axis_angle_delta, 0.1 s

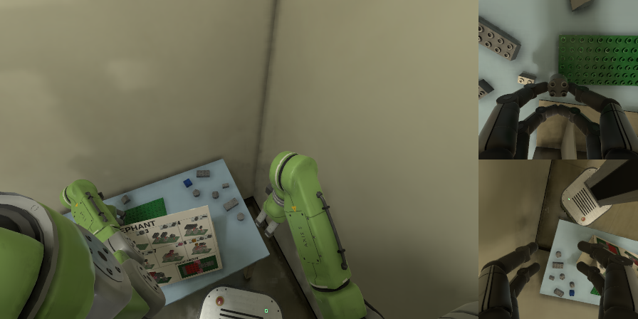R 345 -53 312, 0 0 -100, -77 63 0, 60, tips 18 -38 146, 18 37 147, -18 37 147, -18 -38 147. L 297 549 64, -8 -3 -100, 53 -85 -2, 25, tips 18 20 146, 18 -21 146, -18 -5 141, -18 5 141. Base. Camera 104 14 929, 57 10 -81, 17 -99 0

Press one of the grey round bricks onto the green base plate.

right position: 0.0 0.0 0.0; gripper: 6.0; thumb: 0.0 -0.1 0.0; index: 0.0 0.0 0.0; middle: 0.0 0.0 0.0; ring: 0.0 -0.1 0.0
left position: 2.0 -1.6 -0.7; rotation: -0.22 -0.93 0.30 0.4; gripper: 1.0; thumb: 0.0 -2.7 -1.2; index: 0.0 3.8 -1.9; middle: 0.0 2.0 -1.1; ring: 0.0 -2.0 -1.1
base: 0.0 0.0 0.0
